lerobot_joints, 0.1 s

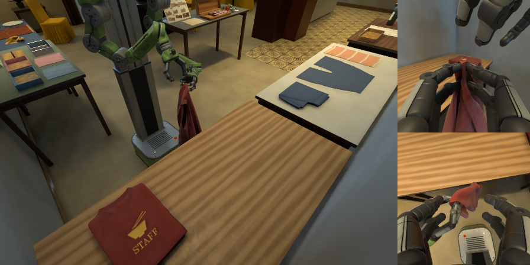R joints -35 -28 74 83 117 127 -98, 482 -8 1140, 53 0 -85, -14 -99 -9, 70, tips 19 -43 146, 18 43 146, -18 43 147, -18 -43 146. L joints 7 -33 49 67 114 -75 13, 507 24 1063, 55 -83 0, -83 -55 0, 0, tips 19 8 144, 18 -7 143, -18 -7 144, -18 8 144. Torso joints 842. Base. Camera 1293 -610 1694, -52 48 -71, 69 72 -2
{"right_j1.pos": -35.3, "right_j2.pos": -27.8, "right_j3.pos": 74.0, "right_j4.pos": 82.9, "right_j5.pos": 116.8, "right_j6.pos": 126.9, "right_j7.pos": -98.3, "right_grip.pos": 56, "right_thumb_x.pos": 18.6, "right_thumb_y.pos": -42.7, "right_thumb_z.pos": 146.4, "right_index_x.pos": 18.4, "right_index_y.pos": 43.4, "right_index_z.pos": 146.2, "right_middle_x.pos": -18.4, "right_middle_y.pos": 42.9, "right_middle_z.pos": 146.6, "right_ring_x.pos": -18.4, "right_ring_y.pos": -43.2, "right_ring_z.pos": 146.4, "left_j1.pos": 7.0, "left_j2.pos": -32.7, "left_j3.pos": 48.9, "left_j4.pos": 67.0, "left_j5.pos": 114.5, "left_j6.pos": -75.2, "left_j7.pos": 13.4, "left_grip.pos": 0, "left_thumb_x.pos": 18.5, "left_thumb_y.pos": 8.0, "left_thumb_z.pos": 143.8, "left_index_x.pos": 18.4, "left_index_y.pos": -6.7, "left_index_z.pos": 143.5, "left_middle_x.pos": -18.4, "left_middle_y.pos": -7.5, "left_middle_z.pos": 143.9, "left_ring_x.pos": -18.4, "left_ring_y.pos": 7.7, "left_ring_z.pos": 143.9, "t1.pos": 842.1, "forward.pos": 0.0, "left.pos": 0.0, "turn_left.pos": 0.0}

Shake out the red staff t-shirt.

{"right_j1.pos": -35.3, "right_j2.pos": -27.8, "right_j3.pos": 74.0, "right_j4.pos": 82.9, "right_j5.pos": 116.8, "right_j6.pos": 126.9, "right_j7.pos": -98.3, "right_grip.pos": 56, "right_thumb_x.pos": 18.6, "right_thumb_y.pos": -42.6, "right_thumb_z.pos": 146.5, "right_index_x.pos": 18.4, "right_index_y.pos": 43.8, "right_index_z.pos": 146.3, "right_middle_x.pos": -18.4, "right_middle_y.pos": 42.7, "right_middle_z.pos": 146.7, "right_ring_x.pos": -18.4, "right_ring_y.pos": -43.9, "right_ring_z.pos": 146.4, "left_j1.pos": 7.0, "left_j2.pos": -32.7, "left_j3.pos": 48.9, "left_j4.pos": 67.0, "left_j5.pos": 114.6, "left_j6.pos": -75.2, "left_j7.pos": 13.4, "left_grip.pos": 0, "left_thumb_x.pos": 18.4, "left_thumb_y.pos": -17.3, "left_thumb_z.pos": 128.0, "left_index_x.pos": 18.4, "left_index_y.pos": 30.0, "left_index_z.pos": 116.5, "left_middle_x.pos": -18.4, "left_middle_y.pos": 30.4, "left_middle_z.pos": 116.9, "left_ring_x.pos": -18.4, "left_ring_y.pos": -30.3, "left_ring_z.pos": 116.8, "t1.pos": 842.1, "forward.pos": -0.2, "left.pos": 0.0, "turn_left.pos": 0.0}
